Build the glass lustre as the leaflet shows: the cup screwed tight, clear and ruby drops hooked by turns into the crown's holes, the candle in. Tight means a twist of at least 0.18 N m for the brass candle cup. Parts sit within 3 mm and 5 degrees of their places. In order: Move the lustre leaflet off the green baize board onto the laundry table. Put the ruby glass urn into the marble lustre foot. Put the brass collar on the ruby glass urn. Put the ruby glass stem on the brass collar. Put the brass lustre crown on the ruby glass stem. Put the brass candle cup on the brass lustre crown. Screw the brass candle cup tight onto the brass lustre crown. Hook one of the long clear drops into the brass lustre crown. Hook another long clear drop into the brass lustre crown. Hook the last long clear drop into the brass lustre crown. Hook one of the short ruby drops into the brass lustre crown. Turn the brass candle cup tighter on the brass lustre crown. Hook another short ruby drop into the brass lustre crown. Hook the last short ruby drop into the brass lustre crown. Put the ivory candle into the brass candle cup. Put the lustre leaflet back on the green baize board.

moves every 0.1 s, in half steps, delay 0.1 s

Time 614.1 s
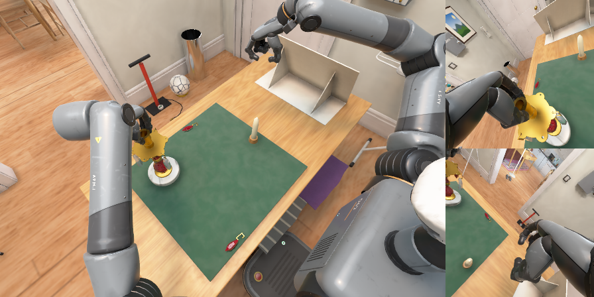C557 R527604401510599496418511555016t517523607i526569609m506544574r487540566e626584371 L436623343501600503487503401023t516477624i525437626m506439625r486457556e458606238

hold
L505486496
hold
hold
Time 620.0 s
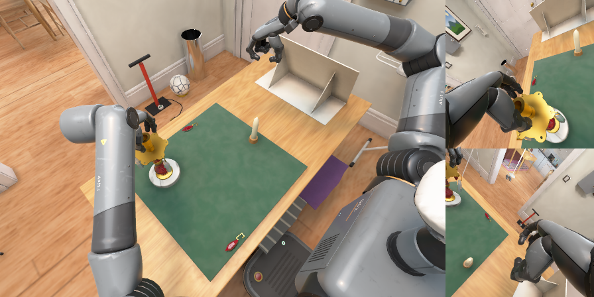C557 R527604401510599496418511556016t517523607i526569609m506544574r487540566e626584371 L437627342500600500486500401057t517490623i527417625m506417624r487460567e458607238

hold
hold
R500498500 L501496498
R500488500e498486499 L501488498e501484498
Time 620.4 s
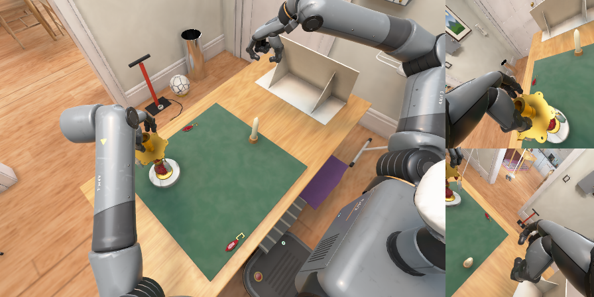C557 R527604401510599496418511556016t517523607i526569609m506544574r487540566e626584371 L437627342500600500486500401057t517490623i527417625m506417624r487460567e458607239

R500472500e501470498 L500472500e501468498
R501456498e500458500 L500456500e500458500
R501446498e497454500 L501446498e500452503
R501446498e496454499 L501448498e500454503
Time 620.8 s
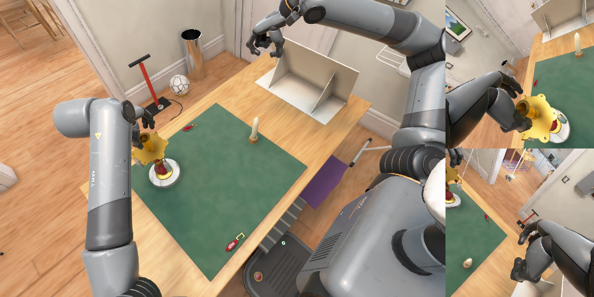C557 R527598401510599496418511555016t517523607i526569609m506544574r487540566e626579370 L436622342500600500486500401057t517490623i527417625m506417624r487460567e458602239

R500456500e498458499 L500456500e500458500
R500462500e500462500 L500462500e500460500
R500462500e499462502 L500462500e500462500
R500462500e500460500 L500460500e500462500
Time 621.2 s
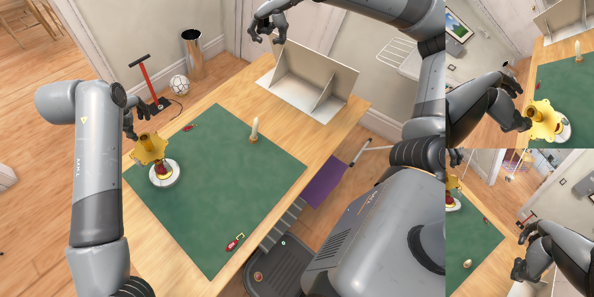C557 R527588401510599496418511555016t517523607i526569609m506544574r487540566e626569370 L437612342500600500486500401057t517490623i527417625m506417624r487460567e459592239

R500470500e502462501 L500468500e500464497
R500484500e504474501 L500484500e500476497
hold
R500500500
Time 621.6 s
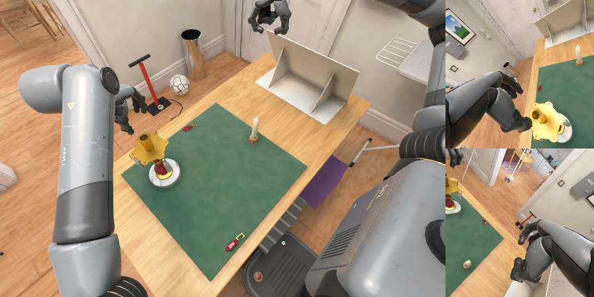C557 R527582401510599496417511556016t517523607i526569609m506544574r487540566e626562370 L437605342500600500486500401057t517490623i527417625m506417624r487460567e458585239

hold
hold
R491510499500504500500
R481524499502508501500
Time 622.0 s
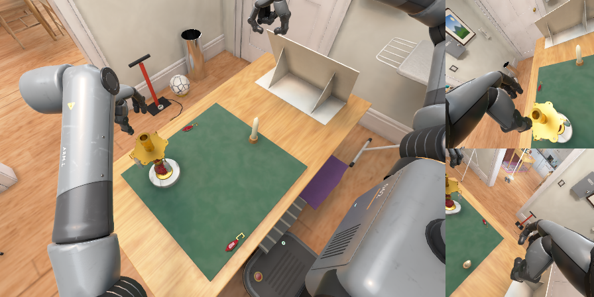C557 R527582401510599496418511556016t517523607i526569609m506544574r487540566e626562370 L436605342500600500486500401057t517490623i527417625m506417624r487460567e458585238

R466546500502512504500
R450566501504518505500
R436586501507524505500
R424592500508526506500
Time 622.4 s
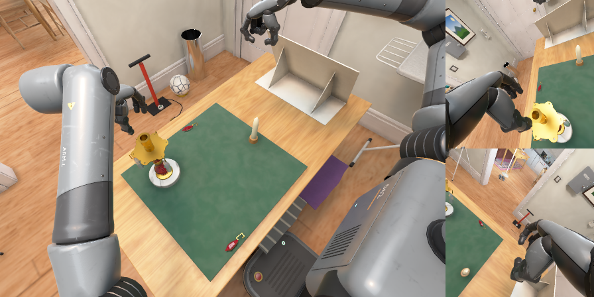C557 R520591401508600496423508563016t517523607i526569609m506544574r487540566e623563372 L437605342500600500486500401057t517490623i527417625m506417624r487460567e458585239

R420596499507526507500
R418596498509526509500e431520514
R416596497509524509500e423522511
R416594497509522509500e415530508
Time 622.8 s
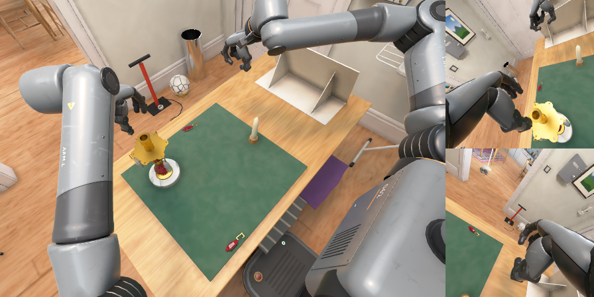C557 R503612401503600500437502577016t517523607i526569609m506544574r487540566e609568376 L436605342500600500486500401057t517490623i527417625m506417624r487460567e458585239

R416596497509522509500
R415596496510522510500
R415596496511520508500
R416598494511518508500e405556481
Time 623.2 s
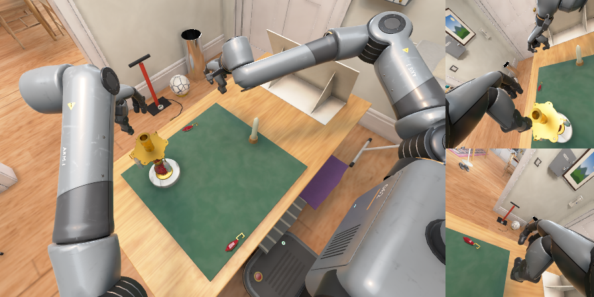C557 R485632401498600506450494587016t517523607i526569609m506544574r487540566e590576377 L437605342500600500486500401057t517490623i527417625m506417624r487460567e458585239

R420598492510514510500e408560474
R423598491510514510500e412564464
R428600491509512509500e415570457
R430602487509510509500e421580446
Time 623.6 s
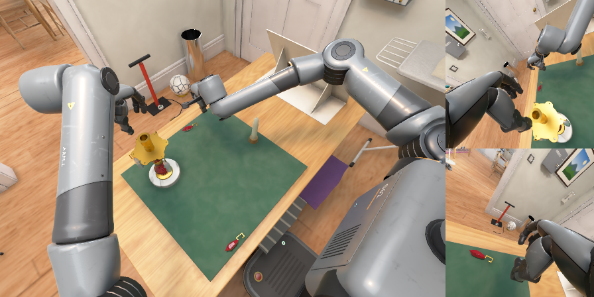C557 R467653399494599513462486591016t517523607i526569609m506544574r487540566e569589372 L436605342500600500486500401057t517490623i527417625m506417624r487460567e458585239

R440594487509508509500e433576442
R452580488507506507500e446566442
R467556494
R481536496505502503500
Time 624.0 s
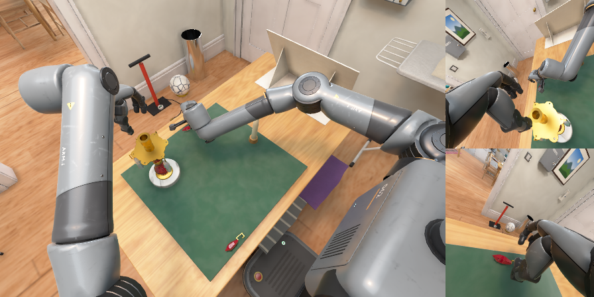C557 R454674397490598517468480593016t517523607i526569609m506544574r487540566e554604359 L436605342500600500486500401057t517490623i527417625m506417624r487460567e458585239

R493516500
hold
R500500500
hold
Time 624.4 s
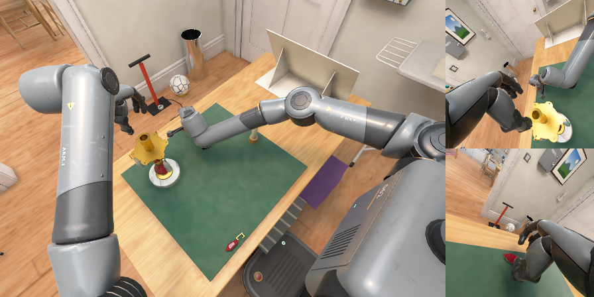C557 R451679396489597520469478593016t517523607i526569609m506544574r487540566e551609355 L436605342500600500486500401057t517490623i527417625m506417624r487460567e458585239

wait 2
R500510503
R502522504
R503524502499498502500
R502518501
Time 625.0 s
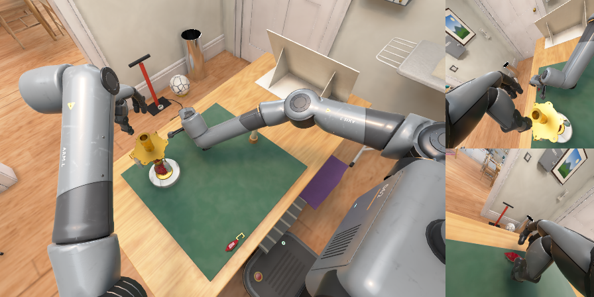C557 R451681397489598519469478593016t517523607i526569609m506544574r487540566e551611354 L437605342500600500486500401057t517490623i527417625m506417624r487460567e458585239

R502518501502500501500
R500516500
R500510500
hold
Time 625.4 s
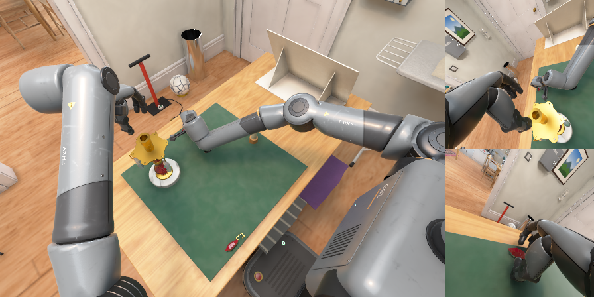C557 R451685397488597520469478592016t517524607i526569609m506544574r487540566e550614353 L437605342500600500486500401057t517490623i527417625m506417624r487460567e458585239

hold
R500504500t500502501i500497500
Rt500504501i499495500
hold
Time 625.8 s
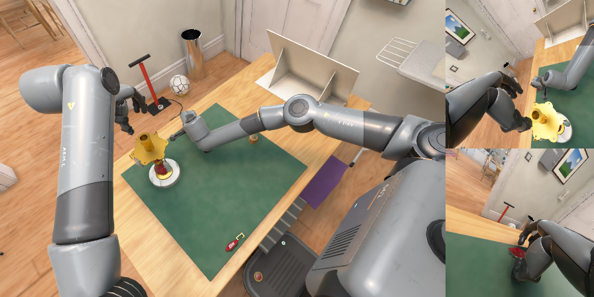C557 R451685397488597520469478592015t517524607i526567609m506544574r487540566e550614352 L437605342500600500486500401057t517490623i527417625m506417624r487460567e458585239

Rt501504500i500495500
Ri499495500
Rt500503500i499495500
Rt500503500i499495500
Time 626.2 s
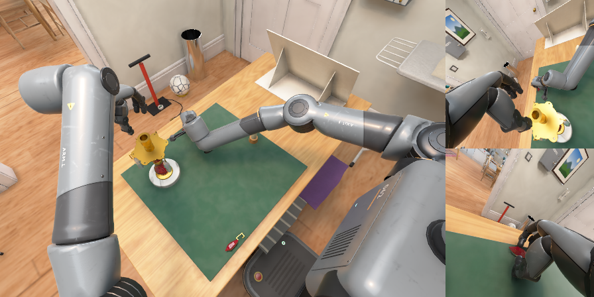C557 R451685397488597520469478592008t517528608i525561609m506544574r487540566e550614352 L437605342500600500486500401057t517490623i527417625m506417624r487460567e458585239

Rt500503500i500495500
Rt500500499i500498499
Rt501502498i500497497m500500497r500500498
Rr500500497
Rt501504499i500496498m500500497
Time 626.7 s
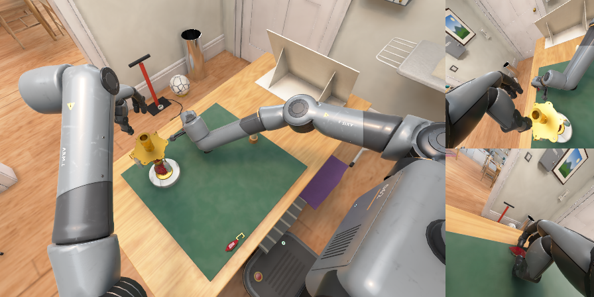C557 R451685397488597520469477592005t517529607i525558609m506544574r487540566e550614352 L437605342500600500486500401057t517490623i527417625m506417624r487460567e458585239

Rm500500497r500500497
hold
Rm500500497r500500497
R500498500
R500486500m500500497r500501497
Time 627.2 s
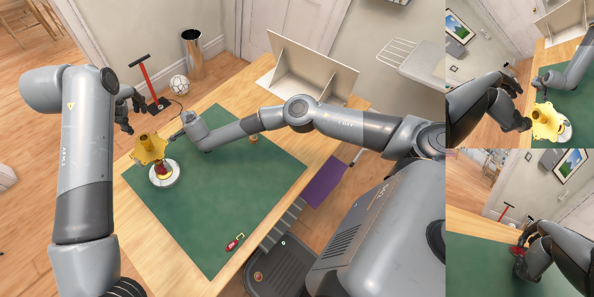C557 R451685397488597520469478592005t517530607i525558609m506544568r487540561e550614352 L437605342500600500486500401057t517490623i527417625m506417624r487460567e458585239

R499472502
R499464502
R500466500
R501480498
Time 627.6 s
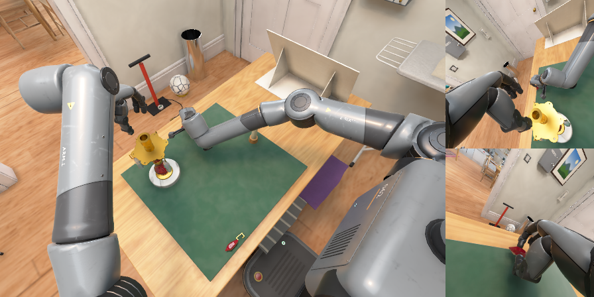C557 R451680397488597520469477592005t517530607i525558609m506544566r487541558e551611355 L436605342500600500486500401057t517490623i527417625m506417624r487460567e458585239

hold
hold
R515496496497498500500e518482523
R535490486496494502500e541466549
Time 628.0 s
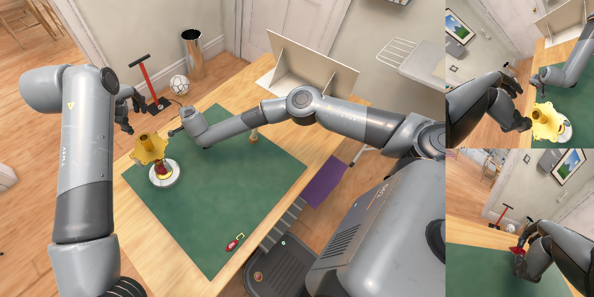C557 R451678397488597520469478592005t517530607i525558609m506544566r487541558e552609356 L436605342500600500486500401057t517490623i527417625m506417624r487460567e458585239

R560484471495488504500e566458569 L503498500
R575480450495484504500e580454570
R574478420495486504500e570458553
R566486394496488502500e548472532
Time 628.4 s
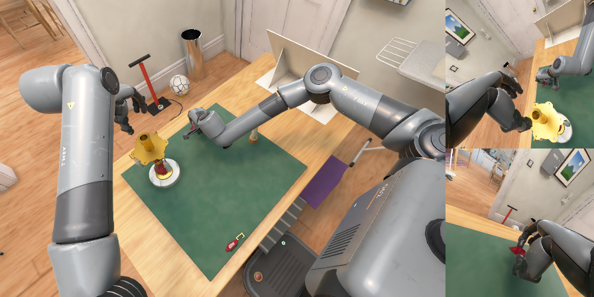C557 R464674388484597516461479590005t517530607i525558609m506544566r487541558e564601368 L437605342500600500486500401057t517490623i527417625m506417624r487460567e458585239

R550500378498492499500e519490511
R539514373501496496500e493504495
R529526383502500494500e473522483
R524532401505504493500e461524475
